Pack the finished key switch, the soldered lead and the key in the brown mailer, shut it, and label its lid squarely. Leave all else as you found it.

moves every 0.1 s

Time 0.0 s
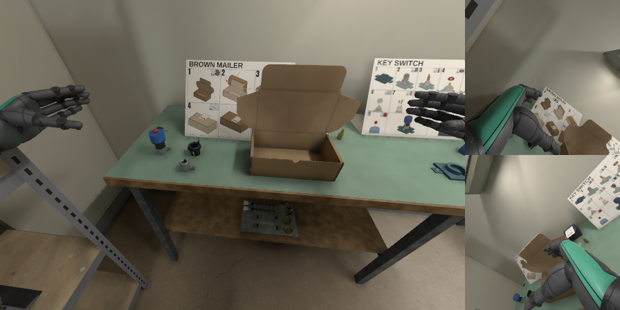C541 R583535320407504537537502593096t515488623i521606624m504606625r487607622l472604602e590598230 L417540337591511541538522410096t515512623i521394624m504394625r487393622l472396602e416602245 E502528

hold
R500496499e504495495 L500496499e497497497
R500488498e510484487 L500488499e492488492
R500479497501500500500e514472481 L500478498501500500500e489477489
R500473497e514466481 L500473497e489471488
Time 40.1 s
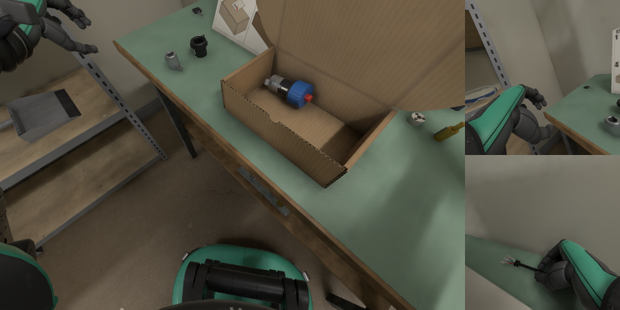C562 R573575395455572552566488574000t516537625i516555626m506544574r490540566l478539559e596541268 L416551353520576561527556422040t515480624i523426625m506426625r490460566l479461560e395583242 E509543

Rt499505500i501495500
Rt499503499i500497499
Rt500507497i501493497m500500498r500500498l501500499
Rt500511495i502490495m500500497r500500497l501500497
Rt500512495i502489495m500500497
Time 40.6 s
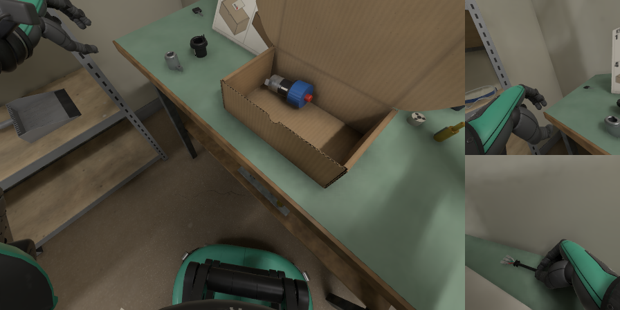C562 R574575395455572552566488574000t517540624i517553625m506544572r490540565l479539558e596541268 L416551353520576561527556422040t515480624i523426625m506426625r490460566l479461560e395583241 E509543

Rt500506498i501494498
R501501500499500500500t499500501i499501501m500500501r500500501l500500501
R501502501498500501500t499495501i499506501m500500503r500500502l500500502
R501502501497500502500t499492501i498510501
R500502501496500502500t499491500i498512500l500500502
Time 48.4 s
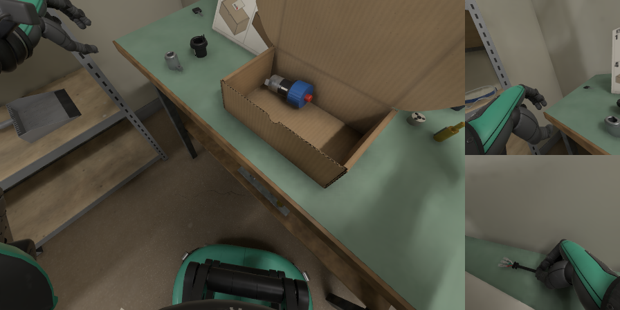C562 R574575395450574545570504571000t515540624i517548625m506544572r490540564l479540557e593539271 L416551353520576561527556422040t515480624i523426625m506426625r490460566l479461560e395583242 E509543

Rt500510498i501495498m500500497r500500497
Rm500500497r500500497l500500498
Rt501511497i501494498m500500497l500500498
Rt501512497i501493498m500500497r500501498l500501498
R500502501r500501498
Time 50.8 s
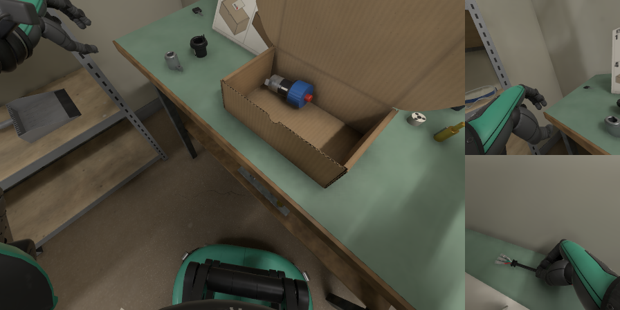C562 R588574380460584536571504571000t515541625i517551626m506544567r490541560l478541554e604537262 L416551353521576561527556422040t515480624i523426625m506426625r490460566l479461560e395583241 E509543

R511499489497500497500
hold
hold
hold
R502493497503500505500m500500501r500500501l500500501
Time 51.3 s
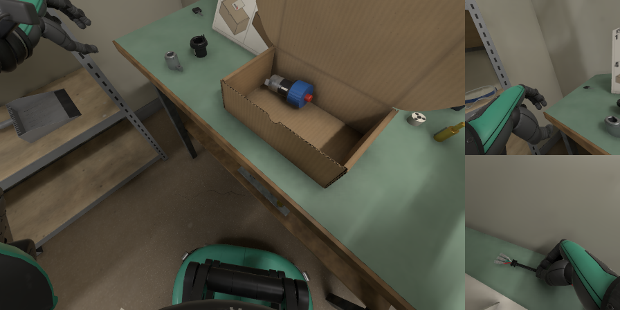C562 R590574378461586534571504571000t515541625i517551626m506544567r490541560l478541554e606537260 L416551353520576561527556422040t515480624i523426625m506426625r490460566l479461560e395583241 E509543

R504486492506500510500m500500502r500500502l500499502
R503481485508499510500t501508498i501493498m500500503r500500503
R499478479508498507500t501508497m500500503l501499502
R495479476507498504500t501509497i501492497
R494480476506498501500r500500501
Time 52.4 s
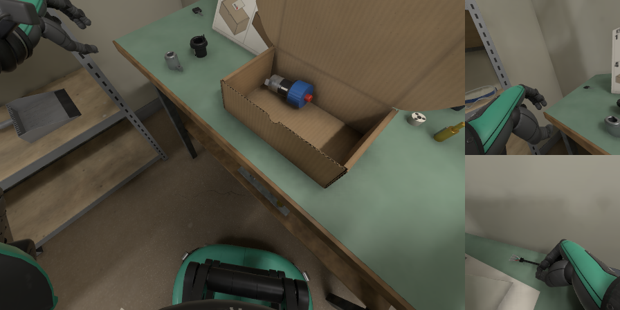C562 R587560364450574545567500574000t514539625i517550625m506544573r490541565l479539559e617536242 L416551353520576561527556422040t515480624i523426625m506426625r490460566l479461560e395583241 E509543

Rm500500501
Rt500498500i499508502
R500499500501500500500t500483502i498520503
Rt499468502i498540502
Rt501460499i499548497
Rt502468497
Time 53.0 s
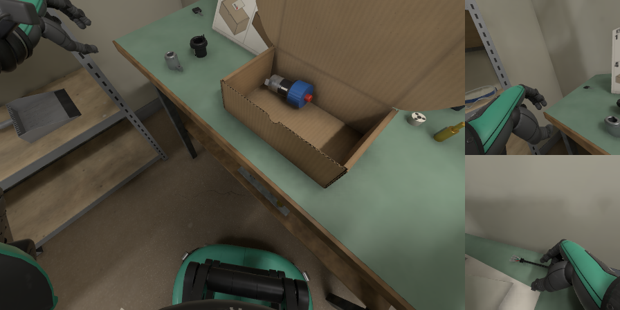C562 R587560364450573546567500574038t514510628i515584629m506544574r490541565l479539559e617536242 L416551353520576561527556422040t515480624i523426625m506426625r490460566l479461560e395583241 E509543

Rt501477495i500519496
Rt500488497i500510497
hold
hold
hold
hold
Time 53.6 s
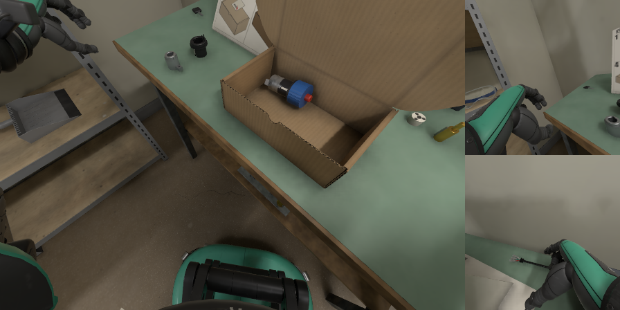C562 R588560364450573546567500574070t515488623i515603625m506544574r490541565l479539559e617536242 L416551353520576561527556422040t515480624i523426625m506426625r490460566l479461560e395583241 E509543

R500500500t500505502i500494501
Rt500511502i500489501
R500501500t500511501i500490500
R501501500499500500500t500511500
R501502501i500493491
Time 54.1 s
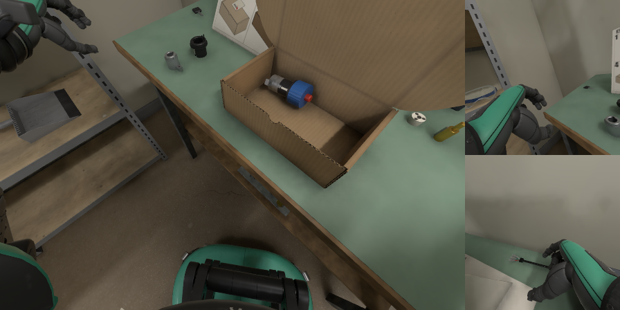C562 R588560364450574545567500574050t515502625i515590625m506544574r490541565l479539559e617536242 L416551353520576561527556422040t515480624i523426625m506426625r490460566l479461560e395583241 E509543

R501502501t500504497i500489483
R500503501499499499500t501506492i501489483
R500503502t501511485i501491490
R500504503499499499500t500510484i501490497
R502505503499499499500t500511489i500495500
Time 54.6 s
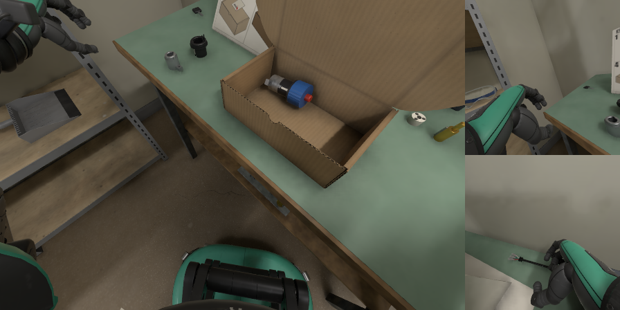C562 R588562365450575544566501575027t516515609i517572608m506544574r490541565l479539559e617536243 L416551353520576561527556422040t515480624i523426625m506426625r490460566l479461560e395583241 E509543

R502506503498500498500t501511495i501495500
R501506503498500498500t501506500i500499500
R501507504498499497500t500503499i501492497m500500499r500500499l500500499e497498507
R502508505497499497500t499497500i500498500m500500501r500500501l500500501e497497507
R501507506497500497500t500501499m500500501
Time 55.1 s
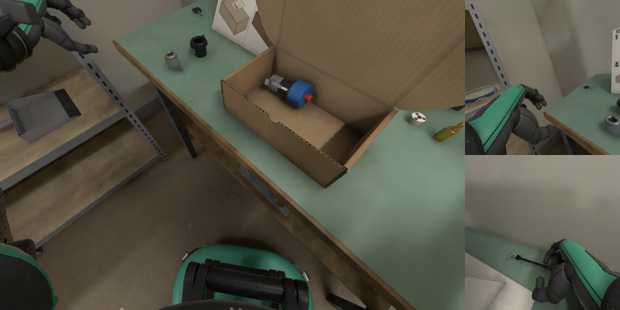C562 R589566367453579540566501576018t516522606i517566607m506544574r490541566l478539559e615536246 L416551353520576561527556422040t515480624i523426625m506426625r490460566l479461560e395583241 E509543

R501509507497500497500t501504500m500500501
R501508507497500496500
R501509508497501496500t500506498i501493497m500500498r500500499l501500499
R500508509496501495500t500501500i500501500m500500499r500499500l501500500
R499508509496501495500i500501500
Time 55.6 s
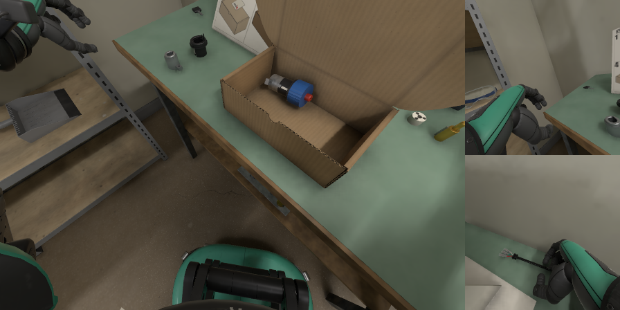C562 R590571371459584535566501575012t517528606i518565607m506544573r490540566l479539560e612536252 L416550353520576561527556422040t515480624i523426625m506426625r490460566l479461560e394583242 E509543

R499507509496502495500m500500501
R499507510496502495500
R499505510497502495500
R499504509497502495500
R499503508497502496500r500501500
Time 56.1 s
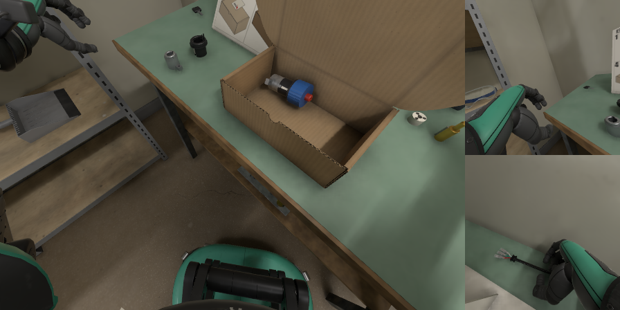C562 R589574376467589530569500573014t517526606i517567607m506543574r490540566l479539560e607536259 L416550353520576561527556422040t515480624i523426625m506426625r490460566l479461560e394583241 E509543

R498502506497502497500
R499501504
R500500501500501499500
hold
hold
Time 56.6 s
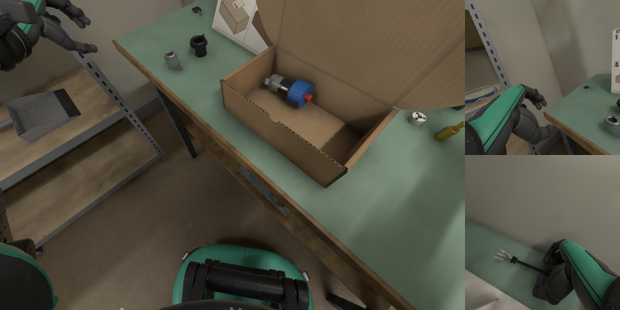C562 R589575378469591529570500572014t517526606i517567607m506543574r490540566l479539560e604536262 L416550353520576561527556422040t515480624i523426625m506426625r490460566l479461560e394583242 E509543

R500500500
R500502500
R500504500501500499500
R500506500
R500506501
R500506501501499499500
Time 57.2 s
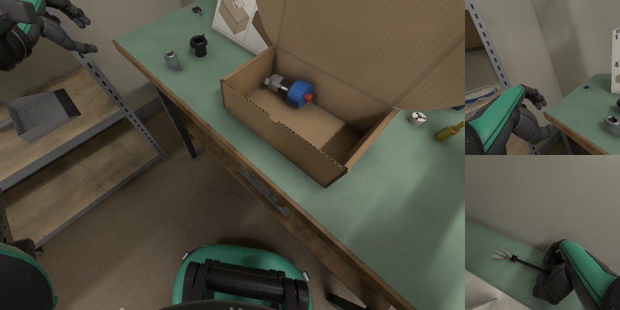C562 R589577378470591530570499572014t517526606i517567607m506544574r490540566l479539560e604537262 L416550353520576561527556422040t515480624i523426625m506426625r490460566l479461560e394583241 E509543

R500506500
R500506500
R500505500
R500505500
R500505500
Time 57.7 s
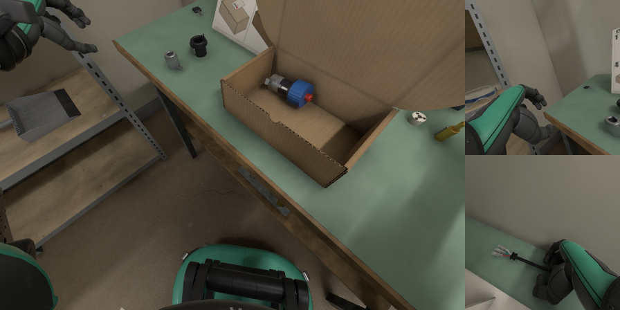C562 R589580378471591531569498572013t517527606i517567607m506543574r490540566l479539560e604538261 L416550353520576561527556422040t515480624i523426625m506426625r490460566l479461560e395583242 E509543

R500499500
hold
hold
hold
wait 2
Rt500505500i500496500
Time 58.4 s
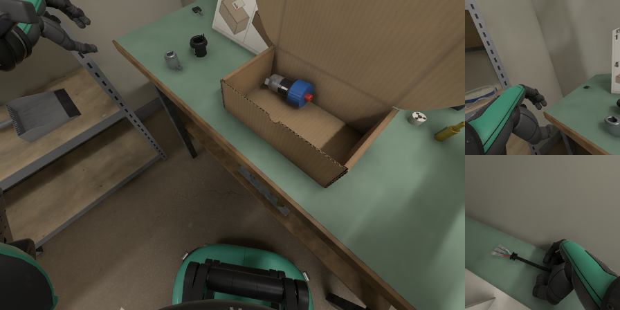C562 R589580378471591531569498572014t517526606i517567607m506543574r490540566l479539560e604538261 L416550353520576561527556422040t515480624i523426625m506426625r490460566l479461560e394583241 E509543

hold
Ri500496500
Ri500496500
Rt500501500i500496500
Rt500502500i500495500
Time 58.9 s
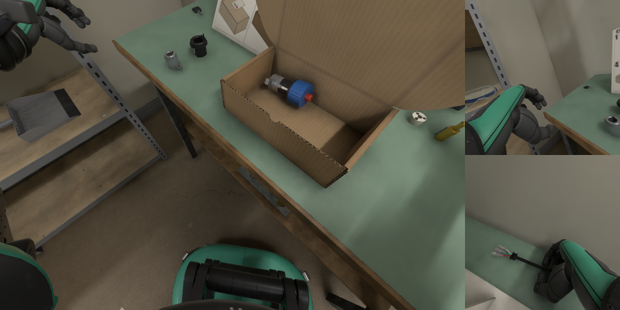C562 R589580378471591531569498572005t517532606i518561608m506543574r490540566l479539560e604538261 L416550353520576561527556422040t515480624i523426625m506426625r490460566l479461560e394583241 E509543

Rt500503500i500495500
Rt500503500i500495500
Rt500503500i500495500
Rt500503500i500495500
Rt500503500i500495500
